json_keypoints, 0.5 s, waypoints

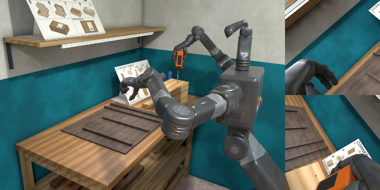R 459 -302 359, 2 -1 -100, 86 50 1, 36, tips 15 21 124, 21 72 126, 4 72 125, -13 69 121, -28 68 109. L 497 270 272, 41 -11 -91, -88 23 -42, 38, tips 15 -20 124, 24 -73 125, 6 -73 125, -10 -40 66, -21 -39 60. Base. Camera -141 1244 689, 46 -82 -34, -86 -50 3
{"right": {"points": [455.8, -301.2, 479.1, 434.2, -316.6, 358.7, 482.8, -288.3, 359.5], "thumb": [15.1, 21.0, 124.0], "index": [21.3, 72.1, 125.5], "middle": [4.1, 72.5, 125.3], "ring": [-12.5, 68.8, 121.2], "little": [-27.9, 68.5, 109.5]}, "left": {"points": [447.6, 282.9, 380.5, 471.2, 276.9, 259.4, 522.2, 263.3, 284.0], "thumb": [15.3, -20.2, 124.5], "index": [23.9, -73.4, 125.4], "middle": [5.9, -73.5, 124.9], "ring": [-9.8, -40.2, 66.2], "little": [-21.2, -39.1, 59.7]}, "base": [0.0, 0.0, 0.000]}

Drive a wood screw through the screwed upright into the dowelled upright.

{"right": {"points": [455.9, -301.5, 469.7, 440.9, -313.2, 349.5, 476.5, -292.4, 350.1], "thumb": [17.1, 47.9, 116.0], "index": [20.6, 55.2, 121.3], "middle": [3.9, 62.4, 122.3], "ring": [-12.3, 66.2, 120.5], "little": [-27.8, 68.4, 109.4]}, "left": {"points": [447.4, 283.1, 380.5, 471.0, 277.0, 259.4, 522.1, 263.4, 284.1], "thumb": [15.4, -20.2, 124.5], "index": [23.9, -73.6, 125.4], "ring": [-9.9, -40.2, 66.8], "little": [-20.5, -38.6, 59.8]}}
